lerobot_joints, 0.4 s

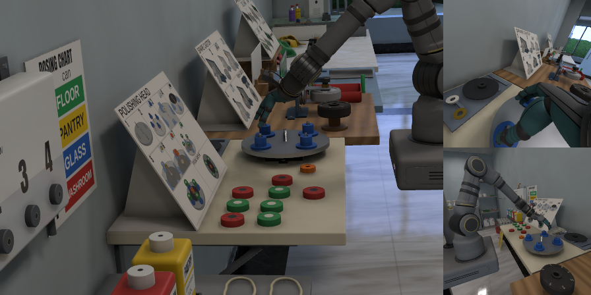R joints -36 15 -21 121 114 -39 -20, 517 7 108, 54 8 -84, 16 -99 1, 66, tips 13 0 105, 18 79 106, 3 79 106. Torso joints 536. Base. Camera 309 1897 581, 16 -95 -27, -99 -15 -6
{"j1.pos": -35.8, "j2.pos": 15.0, "j3.pos": -21.3, "j4.pos": 120.6, "j5.pos": 113.6, "j6.pos": -39.5, "j7.pos": -20.0, "grip.pos": 82, "thumb_x.pos": 13.0, "thumb_y.pos": -0.3, "thumb_z.pos": 104.7, "index_x.pos": 18.0, "index_y.pos": 78.8, "index_z.pos": 105.6, "middle_x.pos": 3.2, "middle_y.pos": 78.8, "middle_z.pos": 105.6, "t1.pos": 535.6, "forward.pos": 0.0, "left.pos": 0.0, "turn_left.pos": 0.0}

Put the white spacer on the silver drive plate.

{"j1.pos": -29.0, "j2.pos": 25.8, "j3.pos": -26.7, "j4.pos": 111.3, "j5.pos": 88.7, "j6.pos": -13.2, "j7.pos": -9.7, "grip.pos": 83, "thumb_x.pos": 13.1, "thumb_y.pos": -0.4, "thumb_z.pos": 104.7, "index_x.pos": 17.9, "index_y.pos": 79.0, "index_z.pos": 105.5, "middle_x.pos": 3.2, "middle_y.pos": 79.3, "middle_z.pos": 105.5, "t1.pos": 535.6, "forward.pos": 0.1, "left.pos": -0.2, "turn_left.pos": 0.0}
